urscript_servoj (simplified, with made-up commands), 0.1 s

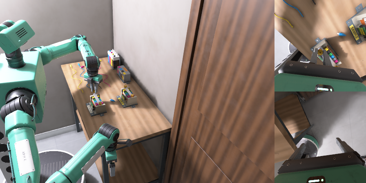R joints 26 72 -28 123 -104 98 -140, 440 -405 32, 0 0 -100, 0 -100 0, 110. L joints 86 43 -85 129 89 -93 137, 428 142 102, 0 0 -100, 78 -62 0, 18. Torso joints 546. Base. Camera 353 -1123 961, 23 79 -57, 97 -26 3
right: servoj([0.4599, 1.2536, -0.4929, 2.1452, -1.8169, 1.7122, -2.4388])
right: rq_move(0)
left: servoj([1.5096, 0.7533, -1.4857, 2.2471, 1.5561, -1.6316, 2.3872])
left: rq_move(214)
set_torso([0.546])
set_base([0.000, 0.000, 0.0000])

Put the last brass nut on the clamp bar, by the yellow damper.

left: servoj([1.5051, 0.7491, -1.4891, 2.2450, 1.5496, -1.6289, 2.3888])
left: rq_move(255)
set_base([0.000, 0.000, -0.0004])
